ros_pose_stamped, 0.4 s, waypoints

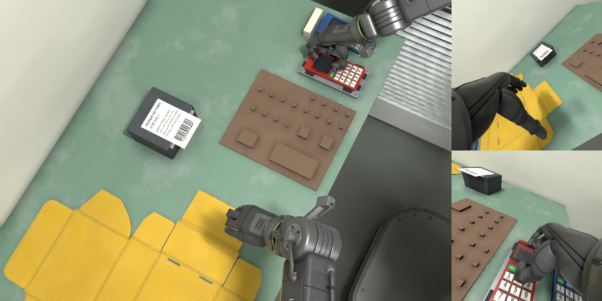R 545 -251 843, 0 39 -92, 100 -5 -2, 22, tips 14 15 91, 14 62 92, 6 37 57, -8 34 51, -18 33 46. L 484 176 1011, 0 0 -100, -100 0 0, 81, tips 13 10 103, 18 -89 104, 3 -90 105, -11 -90 102, -24 -88 86. Camera 378 309 2010, 22 -22 -95, -88 -47 -9
right_pose: {position: {x: 0.5455, y: -0.2514, z: 0.8430}, orientation: {x: -0.710, y: -0.675, z: -0.139, w: 0.144}}
right_gripper: {position: 0.0219}
right_thumb: {thumb_x: 0.0136, thumb_y: 0.0149, thumb_z: 0.0908}
right_index: {index_x: 0.0135, index_y: 0.0623, index_z: 0.0917}
right_middle: {middle_x: 0.0057, middle_y: 0.0366, middle_z: 0.0574}
right_ring: {ring_x: -0.0082, ring_y: 0.0343, ring_z: 0.0510}
right_little: {little_x: -0.0179, little_y: 0.0331, little_z: 0.0464}
left_pose: {position: {x: 0.4842, y: 0.1756, z: 1.0113}, orientation: {x: 0.707, y: -0.707, z: -0.001, w: 0.001}}
left_gripper: {position: 0.0806}
left_thumb: {thumb_x: 0.0127, thumb_y: 0.0104, thumb_z: 0.1033}
left_index: {index_x: 0.0177, index_y: -0.0891, index_z: 0.1042}
left_middle: {middle_x: 0.0033, middle_y: -0.0896, middle_z: 0.1052}
left_ring: {ring_x: -0.0105, ring_y: -0.0901, ring_z: 0.1021}
left_little: {little_x: -0.0237, little_y: -0.0879, little_z: 0.0857}

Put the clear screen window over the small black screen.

right_pose: {position: {x: 0.5480, y: -0.2571, z: 0.8285}, orientation: {x: -0.711, y: -0.675, z: -0.138, w: 0.142}}
right_gripper: {position: 0.0188}
right_thumb: {thumb_x: 0.0134, thumb_y: 0.0168, thumb_z: 0.0901}
right_index: {index_x: 0.0135, index_y: 0.0582, index_z: 0.0909}
right_middle: {middle_x: 0.0057, middle_y: 0.0366, middle_z: 0.0573}
right_ring: {ring_x: -0.0083, ring_y: 0.0344, ring_z: 0.0508}
right_little: {little_x: -0.0176, little_y: 0.0331, little_z: 0.0464}
left_pose: {position: {x: 0.4842, y: 0.1759, z: 1.0114}, orientation: {x: 0.708, y: -0.707, z: -0.001, w: 0.001}}
